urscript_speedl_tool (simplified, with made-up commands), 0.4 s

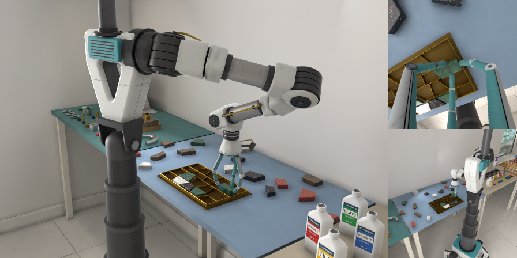R 139 715 1447, 0 100 0, -40 0 -92, 36, tips 0 -24 198, 22 13 199, -20 11 199. Base. Camera 752, 0 31 95, 100 0 0

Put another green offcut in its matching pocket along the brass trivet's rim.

speedl(in_tool([0.001, -0.001, 0.014, 0.00, 0.00, 0.00]), a=5)
rq_move(225)
set_thumb([-0.003, 0.000, 0.000])
set_index([0.000, 0.000, 0.000])
set_middle([0.000, 0.000, 0.000])
set_base([0.000, 0.000, 0.000])
